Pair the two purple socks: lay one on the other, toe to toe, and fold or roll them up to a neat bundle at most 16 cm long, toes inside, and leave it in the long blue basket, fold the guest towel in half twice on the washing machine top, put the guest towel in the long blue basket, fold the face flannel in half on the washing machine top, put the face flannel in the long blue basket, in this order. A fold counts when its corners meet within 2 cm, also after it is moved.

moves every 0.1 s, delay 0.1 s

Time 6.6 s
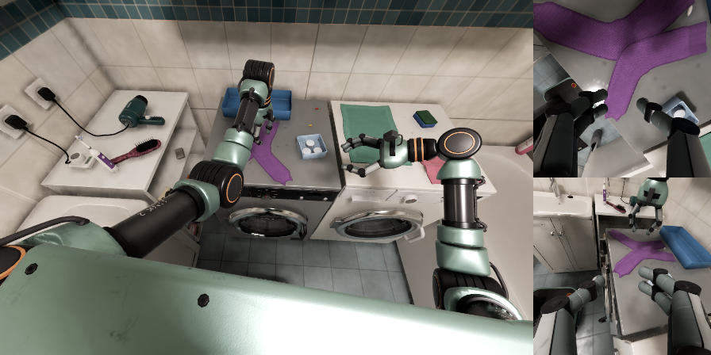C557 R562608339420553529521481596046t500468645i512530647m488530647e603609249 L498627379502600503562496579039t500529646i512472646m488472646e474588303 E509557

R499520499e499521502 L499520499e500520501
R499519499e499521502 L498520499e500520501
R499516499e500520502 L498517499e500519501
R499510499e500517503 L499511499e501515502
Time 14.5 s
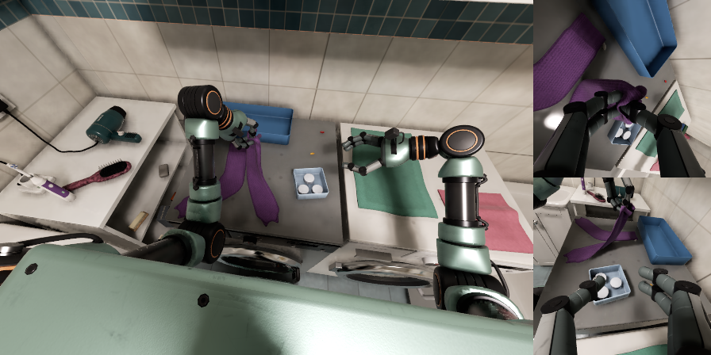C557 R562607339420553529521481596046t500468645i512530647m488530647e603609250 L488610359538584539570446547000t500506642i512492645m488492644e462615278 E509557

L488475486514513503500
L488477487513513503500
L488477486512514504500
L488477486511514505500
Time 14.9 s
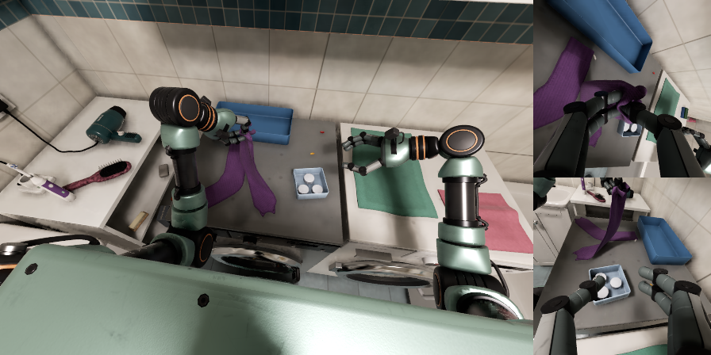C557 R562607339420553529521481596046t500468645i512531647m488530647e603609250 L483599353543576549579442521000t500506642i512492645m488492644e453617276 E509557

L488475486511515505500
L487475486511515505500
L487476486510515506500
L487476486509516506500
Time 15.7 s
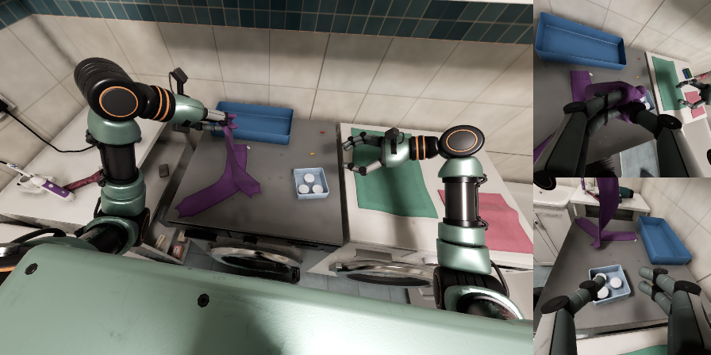C557 R562607339420553529521481596046t500468645i512530647m488530647e603609250 L473579342552571549586459468000t500506642i512492645m488492644e415606286 E509557

L486484487505513510500
L486486488504513510500
L487488489504512510500
L486490490504512510500
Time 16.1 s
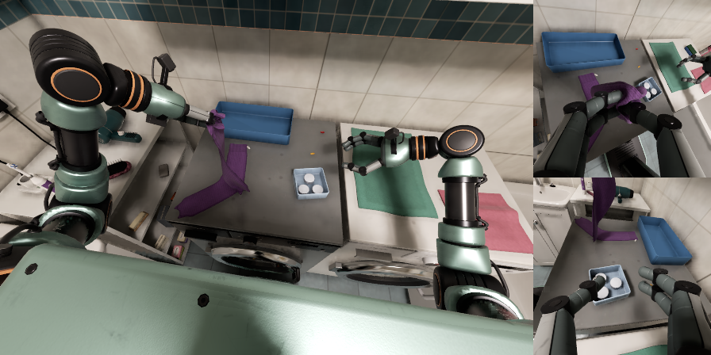C557 R562607339420553529521481596046t500468645i512530647m488530647e603609250 L467572337550575543582474449000t500506642i512492645m488492644e400594288 E509557

L486491490503512510500
L486492490503512509500
L486492490503513508500
L485492490503513508500
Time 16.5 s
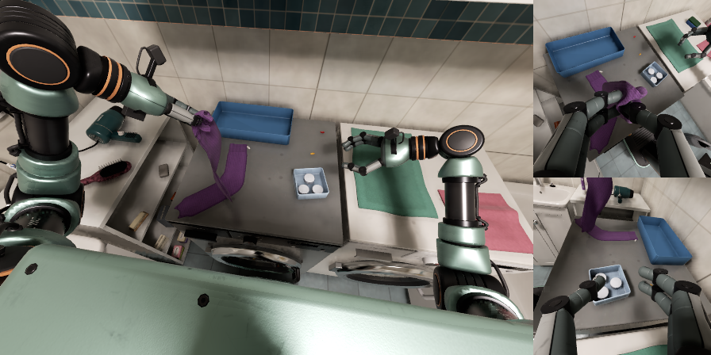C557 R562607339420553529521481596046t500468645i512530647m488530647e603609250 L462569333546580539574489434000t500505642i512492645m488492644e391584288 E509557

L486492490503514507500
L486492490503515507500
L486492490503515506500
L486492490503515506500
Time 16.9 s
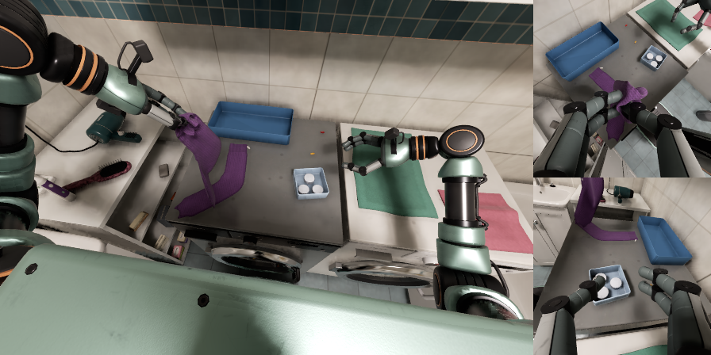C557 R562607339420553529521481596046t500468645i512531647m488530647e603609250 L456566329545583533560500420000t500505642i512492645m488492644e381573282 E509557

L487493489503515506500
L489494489502516505500
L490496488501517504500
L491497487500517504500
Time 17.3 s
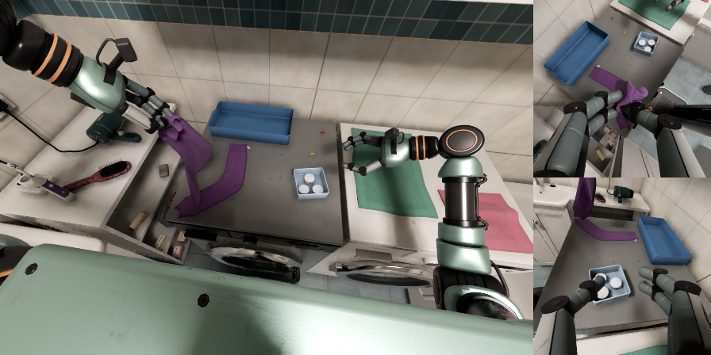C557 R562607339420553529521481596046t500468645i512530647m488530647e603609251 L450563325544586526540507409000t500505642i512492645m488492644e372560274 E509557

L493498486499516503500
L495499487498516502500
L496500487497517501500
L497500486497517500500
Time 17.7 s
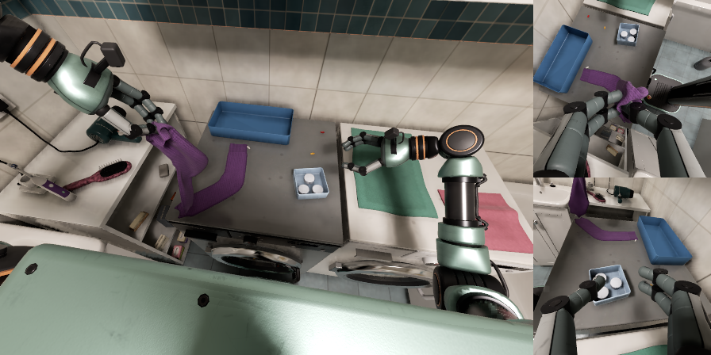C557 R562607339420553529521481596046t500468645i512530647m488530647e603609251 L447562320545588514516507402000t500505642i512492645m488492644e369553269 E509557

L497500485497517499500
L496500485497517499500
L496501485497517499500
L497501486497517499500
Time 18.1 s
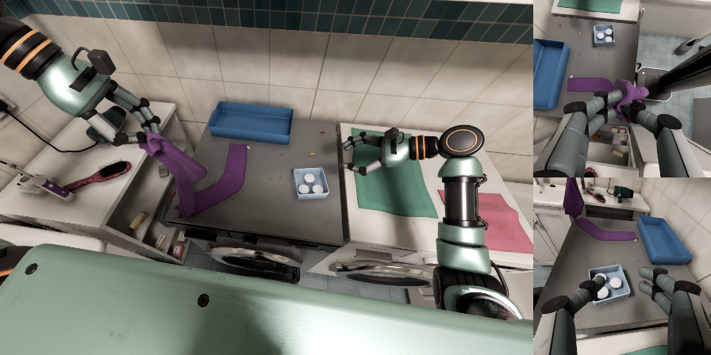C557 R562607339420553529521481596046t500468645i512530647m488530647e603609251 L446562314548588498491503400000t500505642i512492645m488492644e370555270 E509557

L497501486497517499500
L497500487497515499500
L498500491498509500500
hold
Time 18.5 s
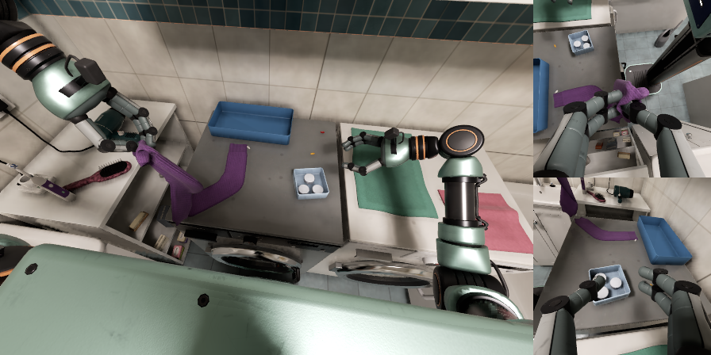C557 R562607339420553529521481596046t500468645i512530647m488530647e603609250 L445563308547587483467499406000t500506642i512492645m488492644e373562275 E509557

hold
hold
hold
hold
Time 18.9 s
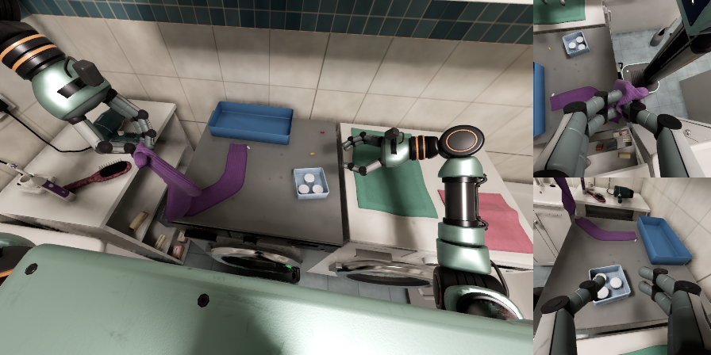C557 R562607339420553529521481596046t500468645i512530647m488530647e603609251 L445563308546587481465498406000t500506642i512492645m488492644e374564277 E509557

L501500498
hold
hold
hold
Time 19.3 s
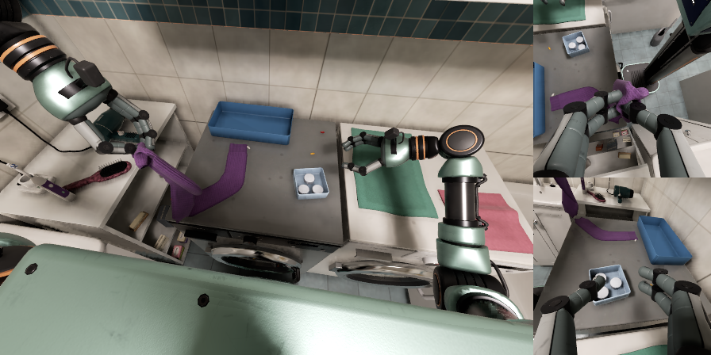C557 R562607339420553529521481596046t500468645i512530647m488530647e603609250 L445563308546587481465498406000t500506642i512492645m488492644e374564276 E509557

hold
hold
hold
hold
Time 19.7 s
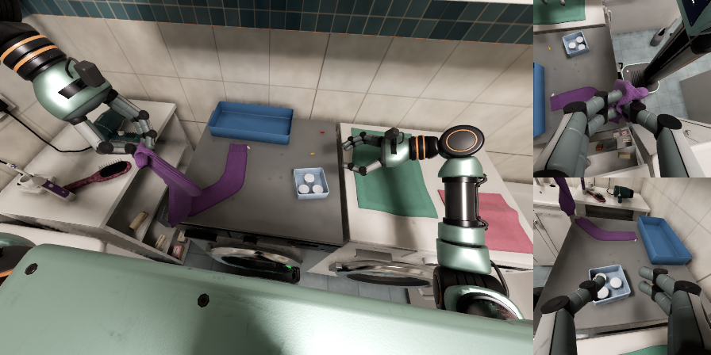C557 R562607339420553529521481596046t500468645i512531647m488530647e603609251 L445563308546587481465498406000t500506642i512492645m488492644e374564277 E509557

hold
hold
hold
hold
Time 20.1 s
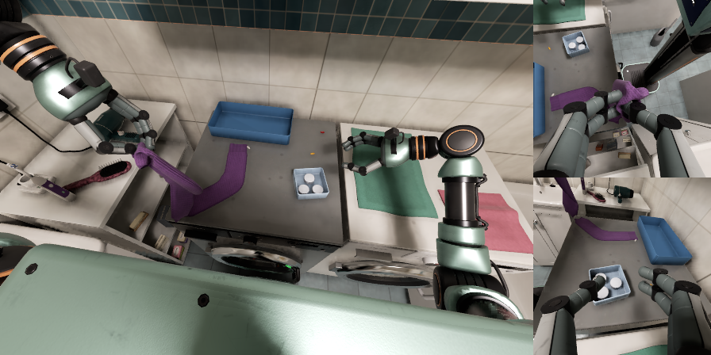C557 R562607339420553529521481596046t500468645i512531647m488530647e603609251 L445563308546587481465498406000t500506642i512492645m488492644e374564277 E509557

hold
hold
hold
hold
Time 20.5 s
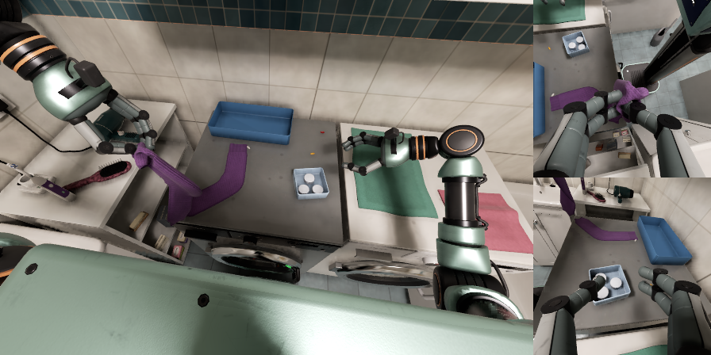C557 R562607339420553529521481596046t500468645i512530647m488530647e603609251 L445563308546587481465498406000t500506642i512492645m488492644e374564277 E509557

hold
hold
hold
hold
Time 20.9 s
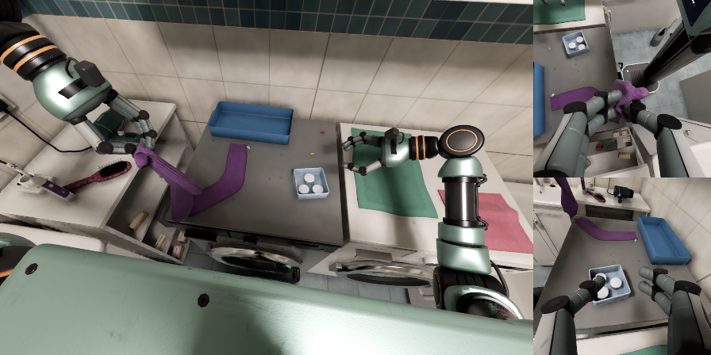C557 R562607339420553529521481596046t500468645i512530647m488530647e603609251 L445563308546587481465498406000t500506642i512492645m488492644e374564277 E509557

L502497508503499497500
L504497517505498495500
L508506518505498497500
L511518514505498499500
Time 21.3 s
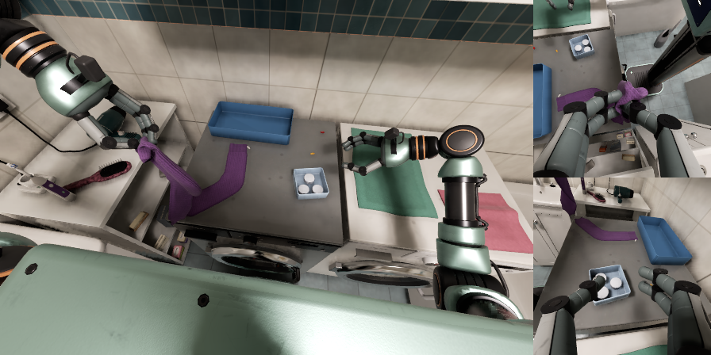C557 R562607339420553529521481596046t500468645i512530647m488530647e603609251 L446563312550585485466503406000t500505642i512492645m488492644e375565278 E509557

L513525512505498501500
L513527510506497501500
L515529512507497501500
L515530514507497502500
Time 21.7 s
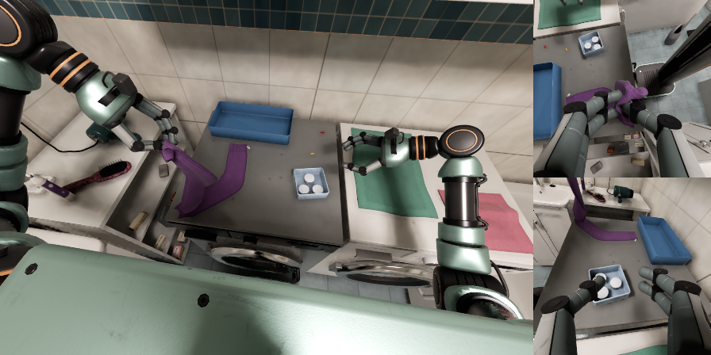C557 R562607339420553529521481596046t500468645i512531647m488530647e603609250 L451572318550586493469510405000t500505642i512492645m488492644e380574279 E509557

L515529516507496501500
L516530517508496501500
L515529517508495501500
L515529518508494501500
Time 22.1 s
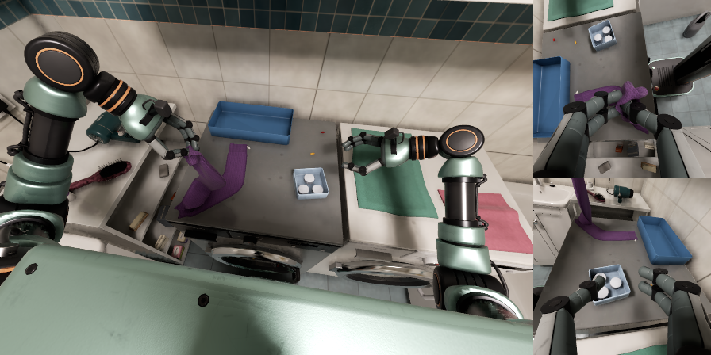C557 R562607339420553529521481596046t500468645i512531647m488530647e603609250 L457586325549587504474519405000t500505642i512492645m488492644e389588280 E509557

L515528519508492501500
L515528520508491500500
L514527521508491501500
L514527522507490501500
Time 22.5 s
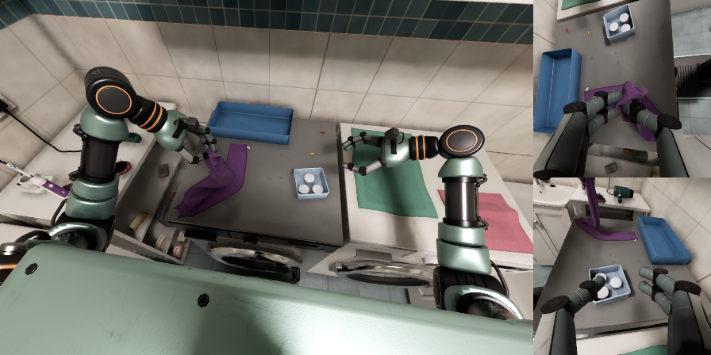C557 R562607339420553529521481596046t500468645i512530647m488530647e603609250 L464598335547586519484529406000t500505642i512492645m488492644e404604278 E509557

L515527522507490502500
L514525520506491503500
L508515512504494503500
hold
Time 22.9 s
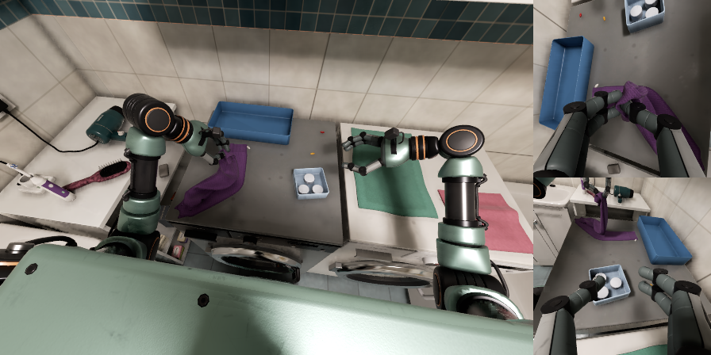C557 R562607339420553529521481596046t500468645i512530647m488530647e603609250 L470610345541585533496538407000t500505642i512492645m488492645e426617273 E509557

hold
hold
hold
hold
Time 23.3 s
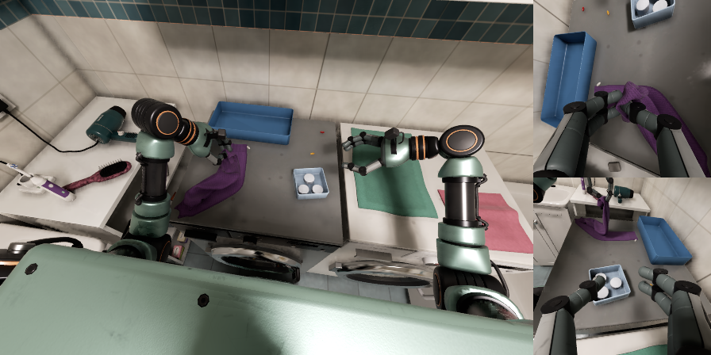C557 R562607339420553529521481596046t500468645i512530647m488530647e603609250 L470611346539585535497539408000t500505642i512492645m488492645e429618272 E509557

hold
hold
L499499500
hold
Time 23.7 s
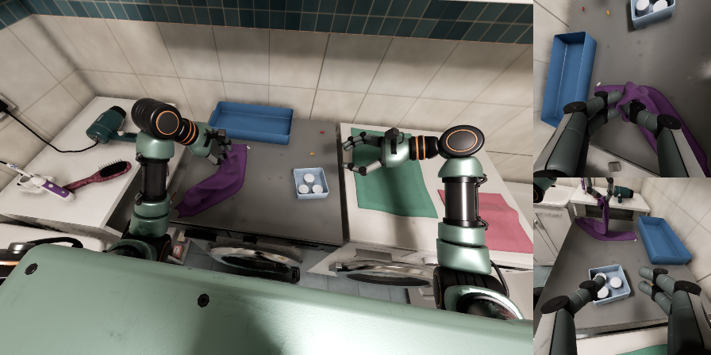C557 R562607339420553529521481596046t500468645i512530647m488530647e603609250 L470611346539585535497539408000t500505642i512492645m488492645e429618272 E509557

hold
hold
L491483490497505498500
L482467481495510497500
L476461477493513498500
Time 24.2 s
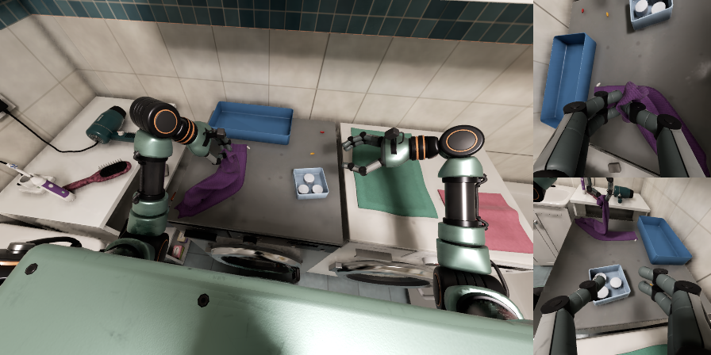C557 R562607339420553529521481596046t500468645i512530647m488530647e603609250 L469609345541585532495538407000t500505642i512492645m488492645e424616274 E509557

L476461476492513498500
L478461476492513498500
L480460476492512498500
L481459478493511498500
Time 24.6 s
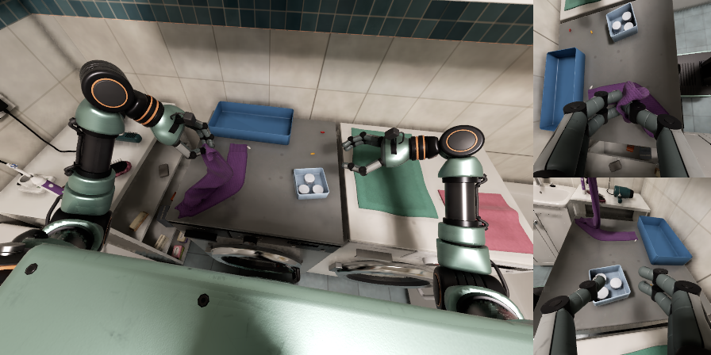C557 R562607339420553529521481596046t500468645i512530647m488530647e604609250 L460593335548586515479528406000t500505642i512492645m488492644e398598281 E509557

L481462480493510497500
L482463481493509497500
L484462482494508497500
L485462482495506497500
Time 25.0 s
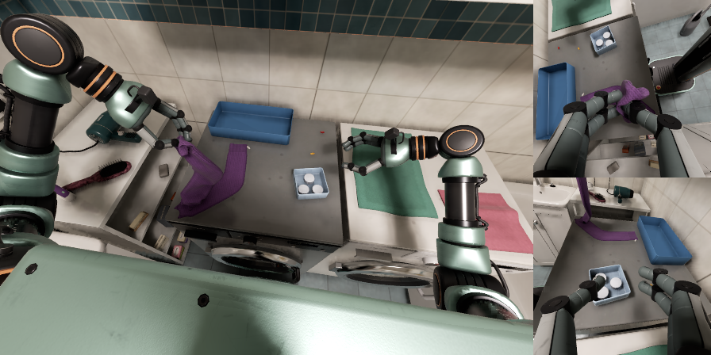C557 R562607339420553529521481596046t500468645i512530647m488530647e603609250 L452577326552585499466520408000t500505642i512492645m488492644e384580282 E509557

L485464482495505497500
L486469481495505497500
L487477481495505498500
L489486482495504500500
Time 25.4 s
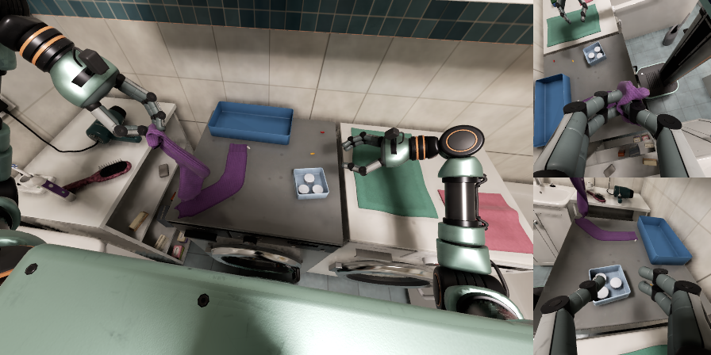C557 R562607339420553529521481596046t500468645i512530647m488530647e603609250 L446561318555583489459515410000t500505642i512492645m488492644e378568280 E509557

L491494482496503502500
L492499483497502503500
L492500484497502503500
L495500489
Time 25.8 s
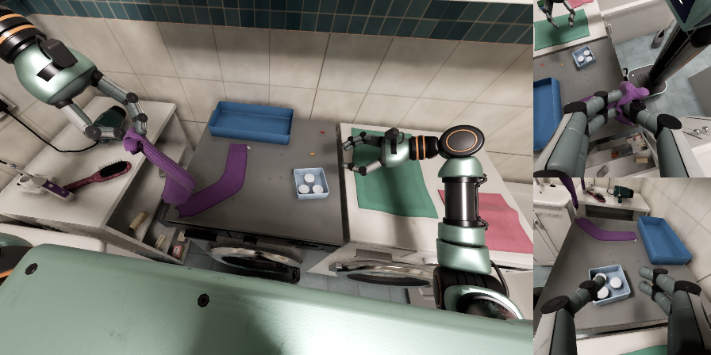C557 R562607339420553529521481596046t500468645i512530647m488530647e603609250 L442558311553583482455509411000t500505642i512492645m488492644e372560274 E509557

hold
hold
hold
hold
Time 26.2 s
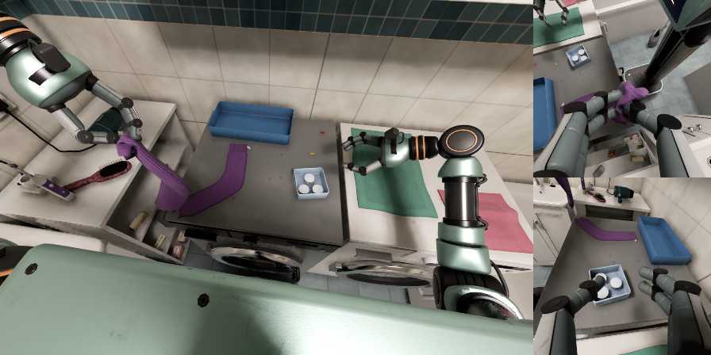C557 R562607339420553529521481596046t500468645i512530647m488530647e603609251 L441558309552583479454507411000t500505642i512492645m488492644e370556271 E509557

hold
L500499497
hold
hold
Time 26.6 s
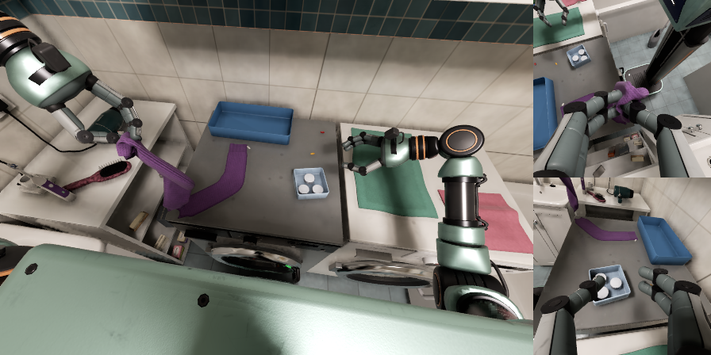C557 R562607339420553529521481596046t500468645i512530647m488530647e603609251 L441558309552583480454507411000t500505642i512492645m488492644e370555270 E509557

hold
hold
hold
hold
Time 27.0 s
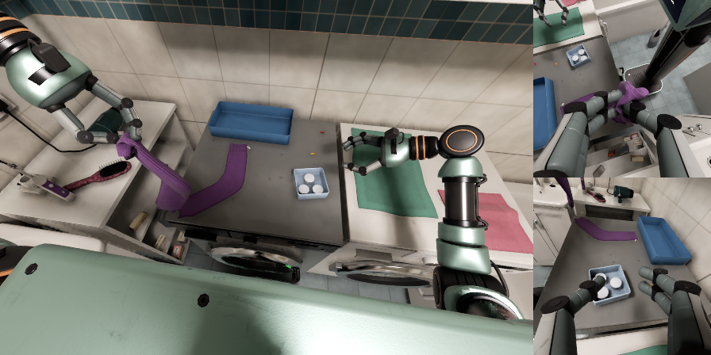C557 R562607339420553529521481596046t500468645i512531647m488530647e603609250 L441558309552583479454507411000t500505642i512492645m488492644e370555270 E509557

hold
hold
hold
hold
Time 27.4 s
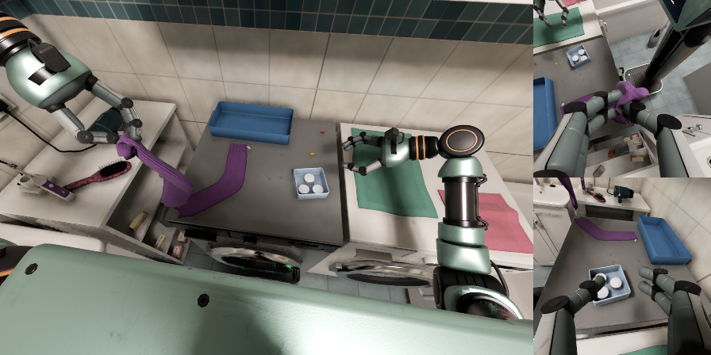C557 R562607339420553529521481596046t500468645i512531647m488530647e603609251 L441558309552583480454507411000t500505642i512492645m488492644e370555270 E509557

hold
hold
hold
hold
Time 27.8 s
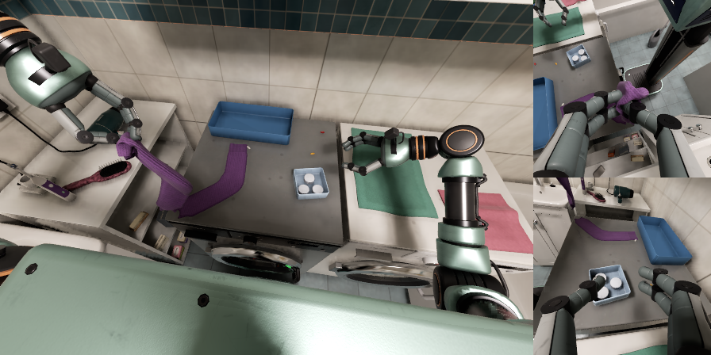C557 R562607339420553529521481596046t500468645i512530647m488530647e603609251 L441558309552583480454507411000t500505642i512492645m488492644e370555270 E509557

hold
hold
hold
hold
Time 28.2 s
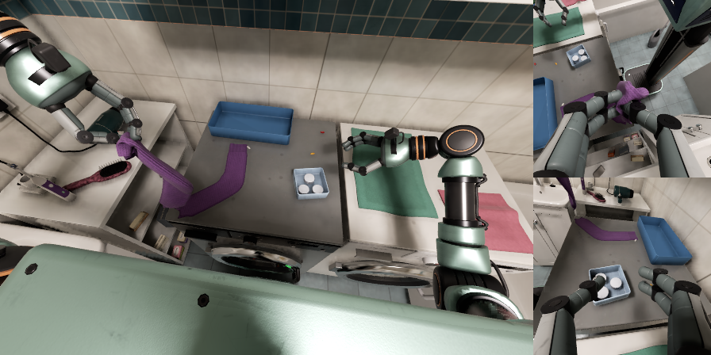C557 R562607339420553529521481596046t500468645i512531647m488530647e603609251 L441558309552583480454507411000t500505642i512492645m488492644e370555270 E509557

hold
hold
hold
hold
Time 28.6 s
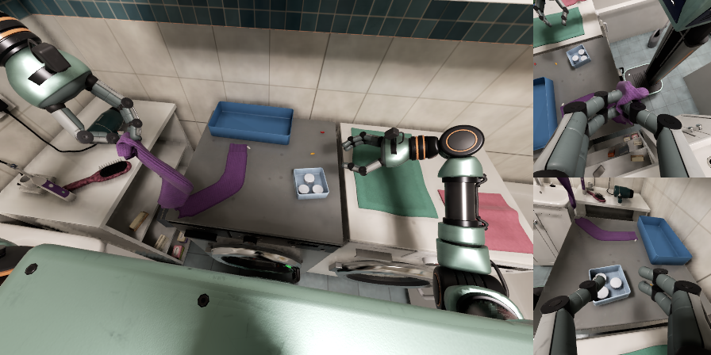C557 R562607339420553529521481596046t500468645i512530647m488530647e603609251 L441558309552583480454507411000t500505642i512492645m488492644e370555270 E509557

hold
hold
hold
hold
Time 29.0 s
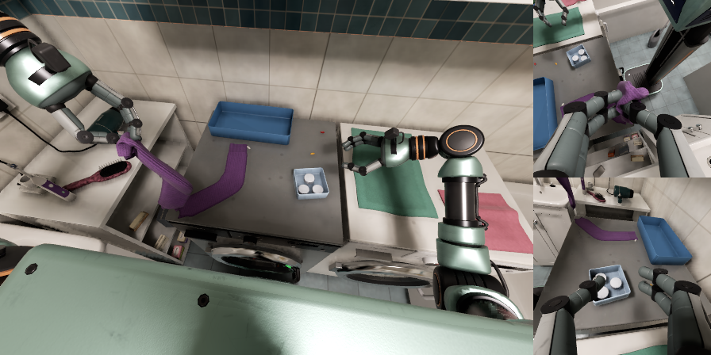C557 R562607339420553529521481596046t500468645i512530647m488530647e603609251 L441558309552583480454507411000t500505642i512492645m488492644e370555270 E509557

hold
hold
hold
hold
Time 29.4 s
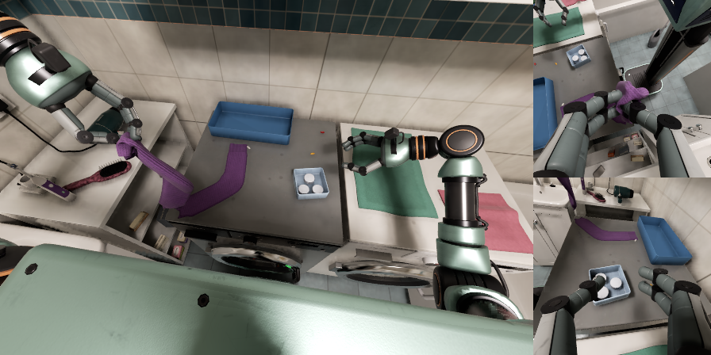C557 R562607339420553529521481596046t500468645i512530647m488530647e603609251 L441558309552583480454507411000t500505642i512492645m488492644e370555270 E509557

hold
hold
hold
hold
L498504496502506500500
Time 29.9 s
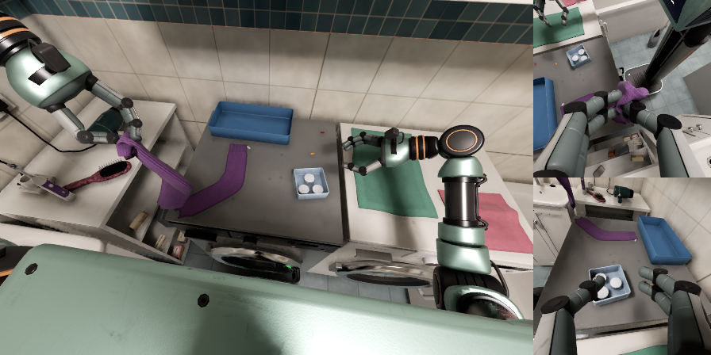C557 R562607339420553529521481596046t500468645i512530647m488530647e603609251 L441558309552583480454507411000t500505642i512492645m488492644e370555270 E509557

L496509494503511500500
L495512494504513501500
L494512494504514501500
L495512494504514501500
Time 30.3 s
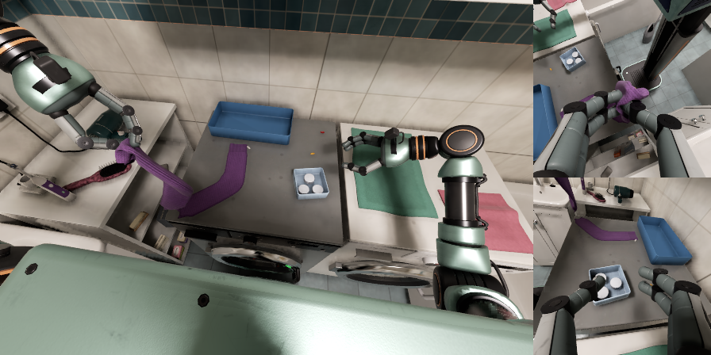C557 R562607339420553529521481596046t500468645i512531647m488530647e603609251 L439562308548584476443510418000t500505642i512492645m488492644e369554268 E509557

L496512495504513501500
L501513498504508500500
L507515502505504499500
L512516506505501498500
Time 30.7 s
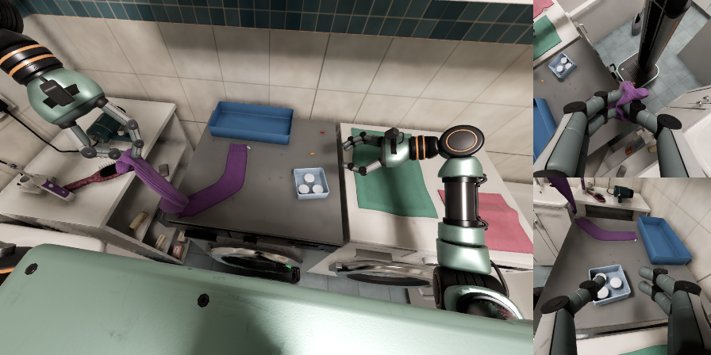C557 R562607339420553529521481596046t500468645i512530647m488530647e603609250 L438567307543586473430513430000t500505642i512492645m488492644e369554268 E509557

L515517508504499498500
L516517510503498498500
L517517511504497498500
L517518511505496498500
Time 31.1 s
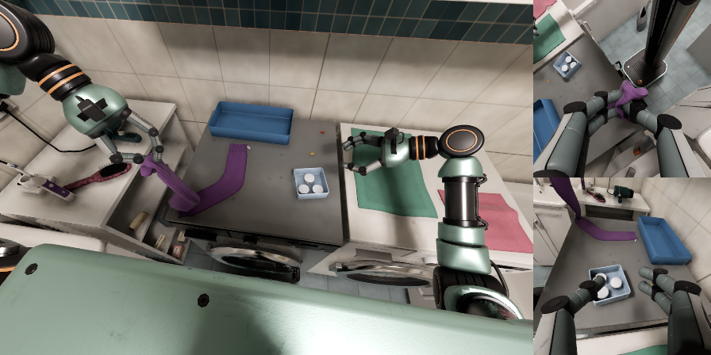C557 R562607339420553529521481596046t500468645i512530647m488530647e603609251 L444575311546586478430519431000t500505642i512492645m488492644e373565272 E509557

L518519511505496498500
L519519513505495498500
L520520514505493499500
L520521516505491500500
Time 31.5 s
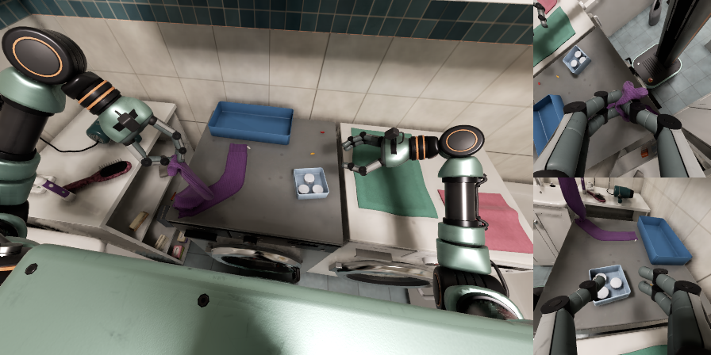C557 R562607339420553529521480596046t500468645i512530647m488530647e603609251 L452583317549586487435526428000t500505642i512492645m488492644e380579276 E509557

L519522517505488500500
L519522517505486500500
L519522518505485501500
L518522519504484500500
